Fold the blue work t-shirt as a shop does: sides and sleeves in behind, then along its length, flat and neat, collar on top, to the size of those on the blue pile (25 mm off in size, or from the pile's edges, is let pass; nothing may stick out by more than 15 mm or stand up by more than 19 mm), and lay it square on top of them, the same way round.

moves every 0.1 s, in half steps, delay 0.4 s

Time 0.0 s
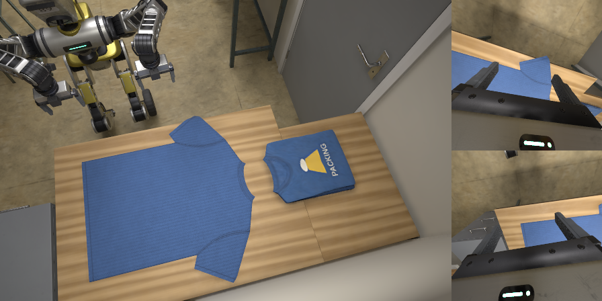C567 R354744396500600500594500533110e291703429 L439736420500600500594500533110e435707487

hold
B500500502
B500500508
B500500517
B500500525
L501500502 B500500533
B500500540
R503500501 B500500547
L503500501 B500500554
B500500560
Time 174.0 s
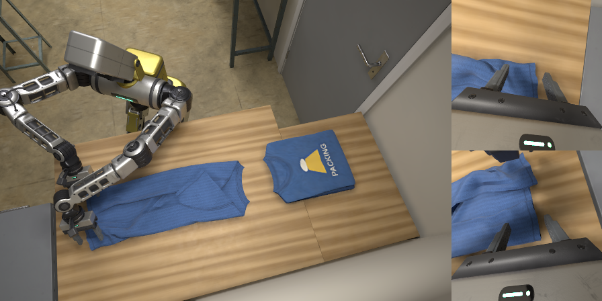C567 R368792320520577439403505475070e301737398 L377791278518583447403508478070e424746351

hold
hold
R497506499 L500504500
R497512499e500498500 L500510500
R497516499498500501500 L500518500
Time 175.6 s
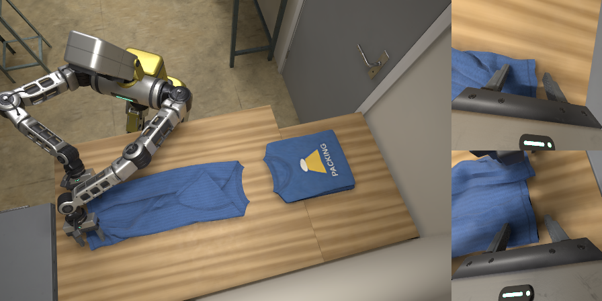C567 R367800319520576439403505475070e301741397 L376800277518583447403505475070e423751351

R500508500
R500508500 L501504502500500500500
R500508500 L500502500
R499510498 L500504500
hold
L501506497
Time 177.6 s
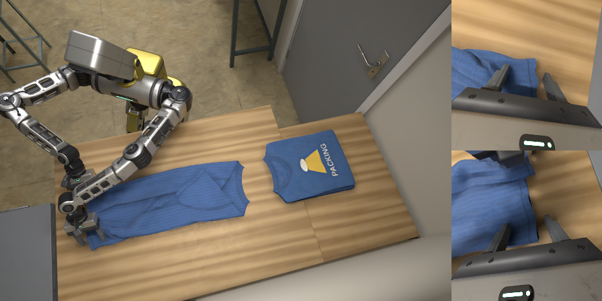C567 R367801319521576438403505475065e300742396 L377801278519582446404505474066e423751351

R507510501 L509508500
R507510501503500501495 L506508499502500499496
R507510501 L507508501
R507510501503498501495 L507508501501500502495
R510510502501498502500 L509508500
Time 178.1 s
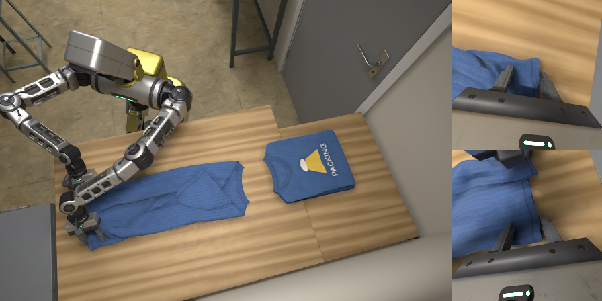C567 R368801320520575438403505475055e301742396 L378801278519582446403505475054e426750350

R507510501501500502495 L506508499501500502495
R508510503 L506508499
R505510502503500501496 L506510499502500499495
R508510503 L509508500
R507510501503500501495 L506508499502500499495
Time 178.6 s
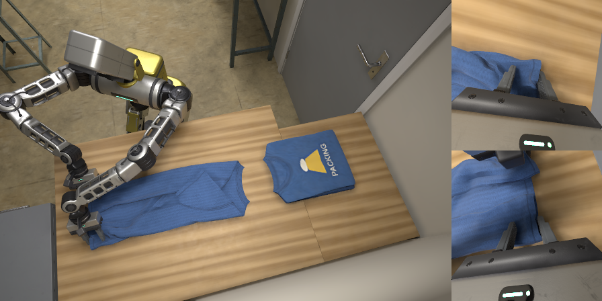C567 R370801320521575438404505474039e302742395 L379801278519582446403505475040e428749349

R510512502 L509508500
R507512501503500501494 L506508499501500502495
R510510502 L508508499
R508512503503498501495 L506510499500500500495
R510512502 L509510500
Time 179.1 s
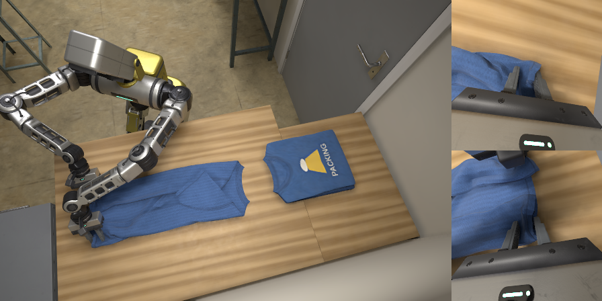C567 R371801320520576438403505475030e302742395 L381801279519582446403506475030e430749348

R507510501503500501495 L509510500503500501495
R510512502 L509510500
R508512503503500501493 L508510499502500499492
R511512504502498499493 L509510500502500499492
R510512502 L509510500
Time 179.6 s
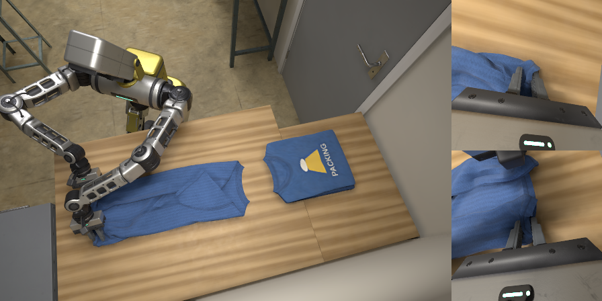C567 R373801321521576438404505474015e303741394 L382801279519582446403505475016e432748347

R508512503503500501500
hold
hold
hold
hold
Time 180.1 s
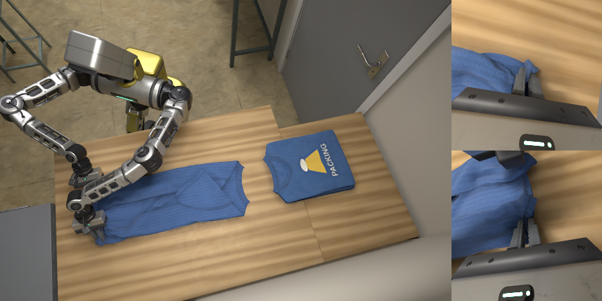C567 R374801321520575437403505474008e304742393 L384801280518582446403505475008e435747346

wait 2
R508506503504498498500 L509502500
R511498504 L511496500
R511490504 L511488500
R511484504504498498500 L510482502
R513480505 L512478503501500502500
R513478505502500499500 L512478503
R515476504502500499500 L514476503
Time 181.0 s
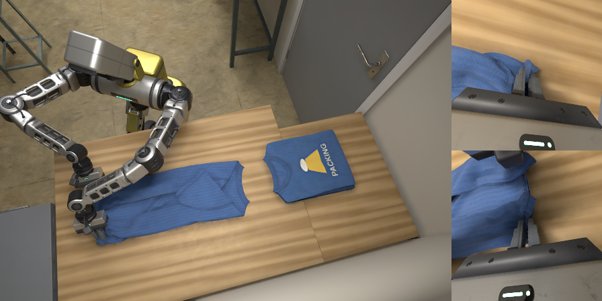C567 R375800321521576438404505474007e305741393 L385800280518583447403505475008e437746346

R517476504 L517476504
R519474503501498497500 L519474505
R521472504 L524472505499500503500
R525472507501500497500 L525470507
R529470507 L528470505499500503500
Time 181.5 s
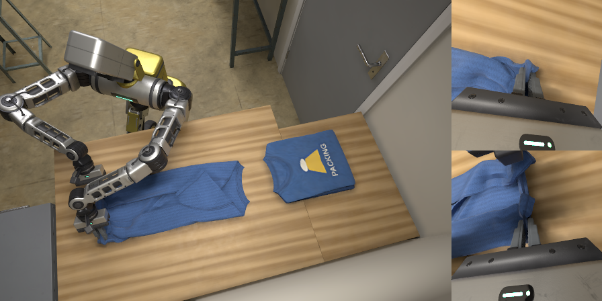C567 R378795322522577440404507474007e306738393 L388794280518583447403504475008e441743346

R530468509498500496500e516478497 L531468506497502503500
R534466507498498496500 L535468506
R537466510498498496500 L537466510496500502500
R539466509498498496500 L539466509496500502500
R542466510 L541466508496502502500
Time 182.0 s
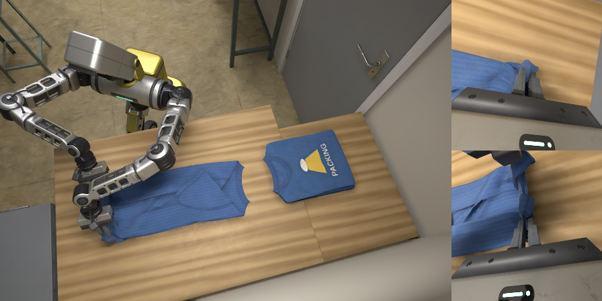C567 R385786324524577441404509473007e310733391 L395786282516583446403502475008e452736345

R542466510500500496500 L541466508496502502500
R542466510498500496500 L542466510496500502500
R542466510498498496500 L542468510496500502500
R541468508 L541468508
R541468508498500496500 L541468508498500501500
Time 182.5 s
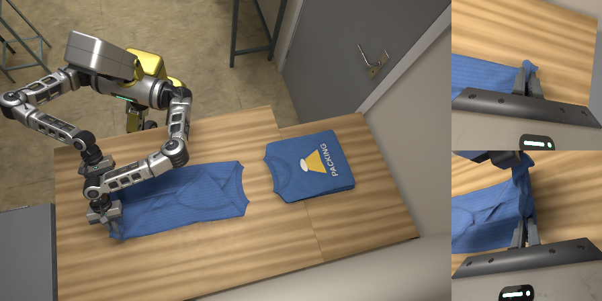C567 R396777327527575440405512472007e316728390 L406776285513581443403499477008e465731347

R542468510 L541466508496500502500
R539466509497500497500 L541466508496502502500
R538468507e530476500 L539468509496502502500
R539470509 L539472509
R542472510499500498500 L539474509498500501500
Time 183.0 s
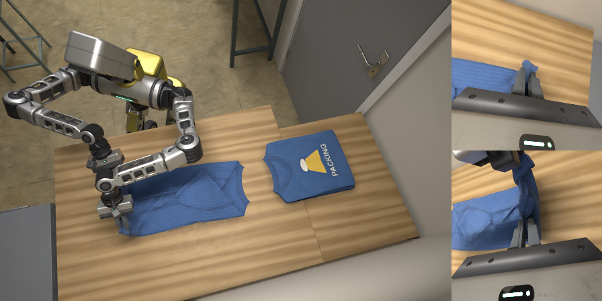C567 R407768329530574439405515471007e324724388 L417767287512579440403497477008e477728351

R541476508498498496500 L539476509498500501500
R539478509 L541478508496500502500
R539480509499500498500 L541482508
R542484510499500498500 L541484508497500499500e534498522
R541486508 L540486511
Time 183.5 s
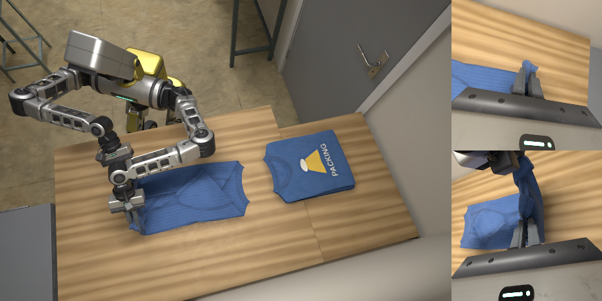C567 R418759332531572438406515471007e333719387 L428759290510578438403495478008e488727355

R539488509501500497500 L540488511498500501500
R540490511501498497500 L539490509
R537492510 L538492507
R536492508499500498500 L536492508500500500500
R534492509 L534492509
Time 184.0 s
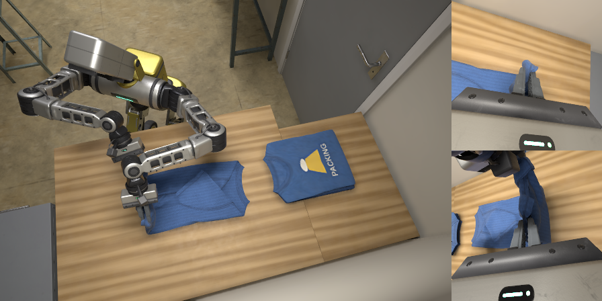C567 R428755334533571438406517470007e340717387 L438755292510576436403494478008e496727360

R532494508499500498500 L532494508498500501500
R529496507501498497500 L529496507
R527496506 L527498506
R516498506 L515498504
hold
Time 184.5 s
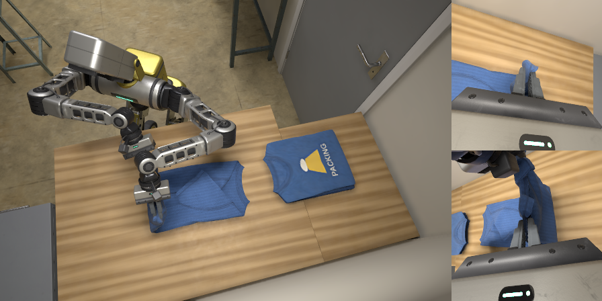C567 R439752337534571438407518470007e351716387 L449752295509576435403493479008e505730366

R500500500
hold
hold
hold
hold
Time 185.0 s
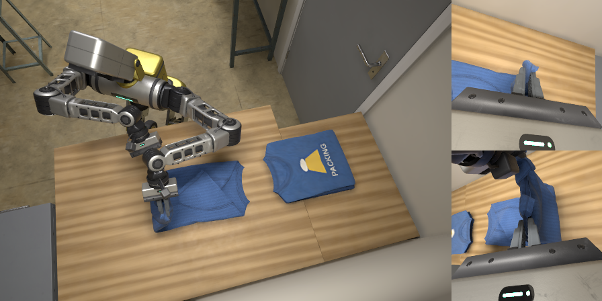C567 R443752338535571439407520469007e354716387 L454752296509575435403493479008e508732367

hold
hold
hold
hold
hold
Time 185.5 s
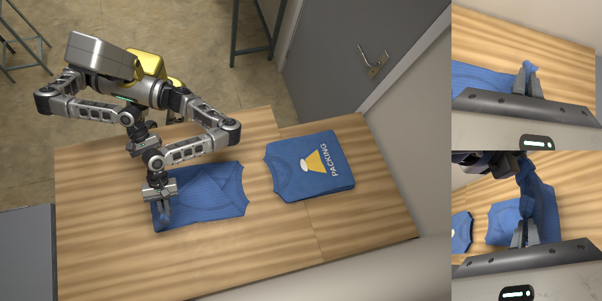C567 R443752338535571439407520469007e354716387 L453752296509575435403493478008e508732367

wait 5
R498500501 L499500498
R497500499 B500500502
L497500499500502500500 B500500503
R497500499500502500500 L497500499 B500500504
R496500500 L495500498 B500500505
R495500498 L490500498500502500500 B500500506
R492500497500502500500 L488500497 B500500507
R490500498 L488500497500502500500 B500500509
R489498496500504500500 L485500496500504500500 B500500510
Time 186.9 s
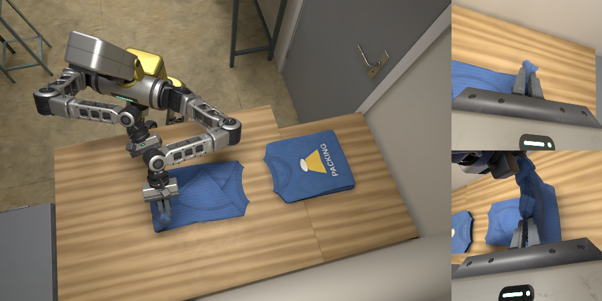C567 R444752338535571439407520469007e354716386 L454752296509575435403493478008e508732368

R488498497 L482500495 B500500511
R485500496500504500500 L480500494500504500500 B500500511
R482500495500504500500 L477500493500504500500 B500500512
R482500495500504500500 L477500493500506500500 B500500514
R482500495500506500500 L477500493498506501500 B500500515
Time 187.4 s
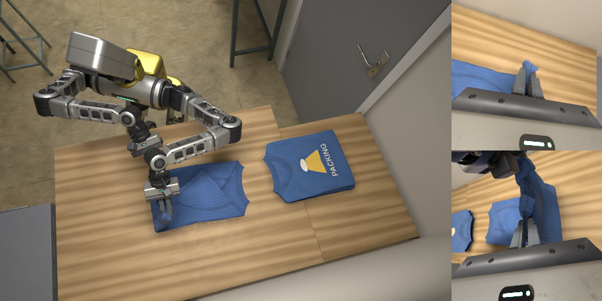C567 R445752338536571439407519468007e354716385 L455752297509576435403493477008e509731369

R482500493500506500500 L473500492498506501500e485488491 B500500516
R479500492500506500500 L469500489500506500500 B500500516
R477502493500506500500 L467498490500506500500 B500500517
R475500493500506500500 L465500489500506500500 B500500518
R475498493500508500500 L465500489500506500500 B500500519
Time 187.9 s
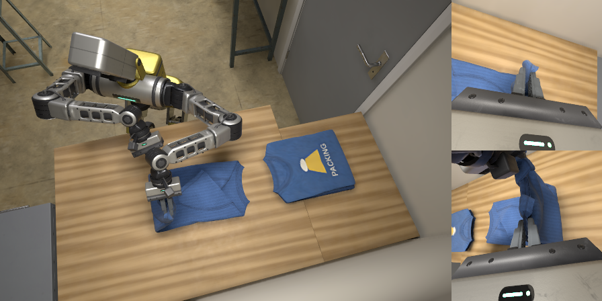C567 R446752339536571439408519467007e354715382 L457752297510575435403492477008e509729373

R473500492500508500500 L464500487500508500500 B500500520
R472500490500508500500 L462500488500508500500 B500500521
R471500489500508500500 L459500487500508500500 B500500521
R469500489500508500500 L458500488498508501500 B500500522
R469500489500508500500e479492507 L455498487498508501500 B500500522
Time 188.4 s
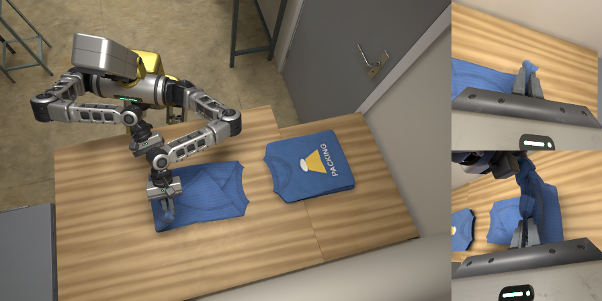C567 R446752339537571440408519467007e354714379 L457752297511575435403493476008e508727375

R467500490500508500500 L456498484500510500500 B500500523
R467500490500508500500 L454500485500510500500 B500500523
R467500488500510500500 L454500485500510500500 B500500524
R467500488500510500500 L452500486500510500500e469490483 B500500524
R464498487500510500500 L450500485500510500500 B500500524
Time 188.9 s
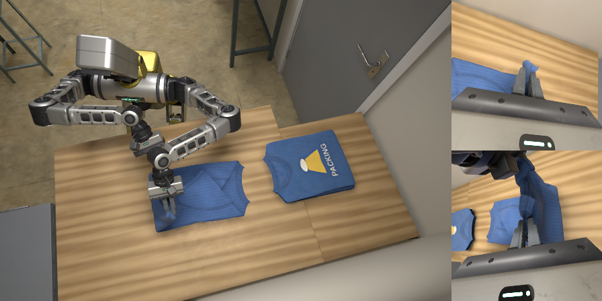C567 R447752339537571440408520466007e354713375 L458752298511575435403493475008e507726378

R464500487501510502500 L450500485498510501500 B500500524
R464500487500510500500 L452500484498510501500 B500500525
R465500489500510500500 L452500484500510500500 B500500525
R464500487500510500500 L449500483500510500500 B500500525
R464500487500510500500 L447498484500510500500 B500500525
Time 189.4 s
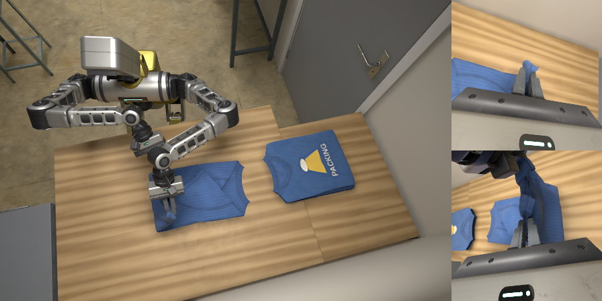C567 R447752339537570440408520466007e354713370 L459752298511576435403493476008e505724382

R464500487500510500500 L449500483500510500500 B500500525
R462500488500510500500 L449500483500510500500 B500500524
R462500488501510502500 L449500483500510500500 B500500524
R462500488501510502500 L447498484498510501500 B500500524
R464500487500510500500 L450500485498510501500 B500500524
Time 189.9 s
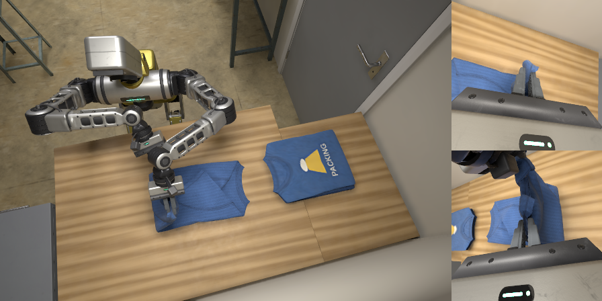C567 R447752339538570440408520466007e355712365 L459751298511576435403493475008e502724385

R464500487500510500500e474494505 L452500484500510500500 B500500524
R465500489500510500500 L452500484500510500500 B500500524
R467500488500510500500 L450500485500510500500 B500500523
R466500487500510500500 L450500485500510500500 B500500522
R464498487500510500500 L452500484500508500500 B500500522
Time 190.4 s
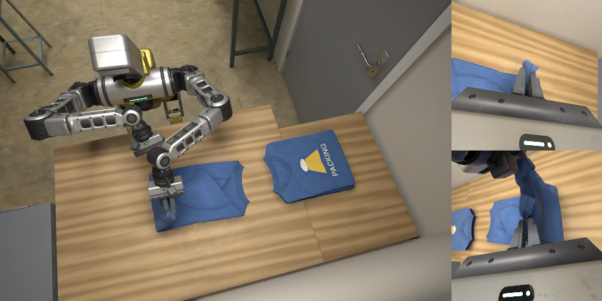C567 R447752339537571440408519466007e355712360 L459752298510575435403493476008e498724388

R466498491500508500500 L454500485498508501500 B500500521
R469500489500508500500 L455500487498510501500 B500500520
R469502489500508500500 L457500486499508498500 B500500520
R469500489500508500500 L457500486500508500500 B500500520
R470500491500508500500 L459500487500508500500 B500500519
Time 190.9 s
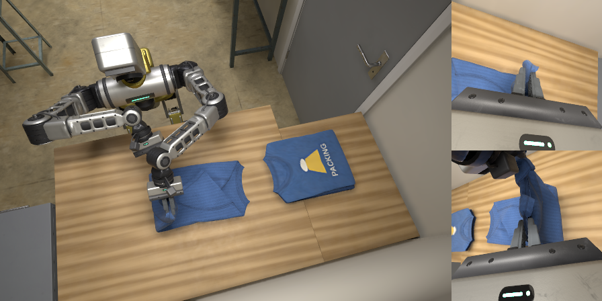C567 R446752339537571439408519466007e356712356 L458752297510576435403493476008e494725390

R472500490500508500500 L462500488500508500500 B500500517
R472500490500508500500 L460498489500508500500 B500500516
R472500490501508502500 L462498488500508500500 B500500516
R475500493501508502500 L465500489500506500500 B500500515
R477500493500506500500e481496506 L467500490498506501500 B500500514
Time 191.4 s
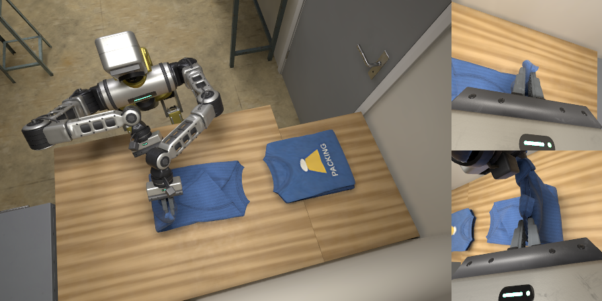C567 R446752339537570440408520466007e356712353 L458752297510575435403493476008e490725392

R477500493500506500500 L469500489498506501500 B500500513
R480500494500506500500 L472500490500506500500 B500500512
R482500493500506500500 L474500492500506500500 B500500511
R482500495500504500500 L474500492 B500500510
R482500495500504500500 L477500493500504500500 B500500509
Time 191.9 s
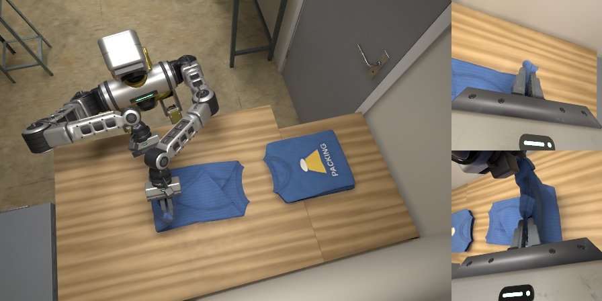C567 R445752338536571439407519467007e356712350 L456752297509575435403492477008e486727394

R485500496500504500500 L478500494500504500500 B500500508
R488500497500504500500 L481500495500504500500 B500500507
R488500497500504500500 L482500495500504500500 B500500505
R489500496 L487500495 B500500504
R492500497500502500500 L488500497500502500500 B500500503
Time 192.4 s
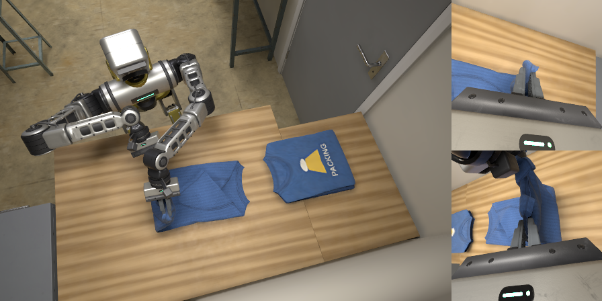C567 R444752338536571439407519468007e356713348 L455752296509575435403492478008e483727394

R493500499500502500500 L490500498
R495500498 L492500497499502498500
R496500500 L495500498
R497500499 L497500499
R500498500500502500500
